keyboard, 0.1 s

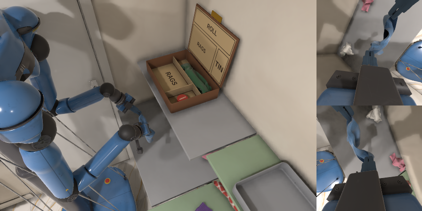R -105 949 646, 31 77 55, 89 -44 10, 2. L -163 935 769, 60 80 -1, -63 47 -62, 2. Base. Camera 1196, -4 75 65, 100 5 0

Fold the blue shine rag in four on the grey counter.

R> a1 r2 s2 k1 l1 x2 L> f1 w1 i1 e3 x2
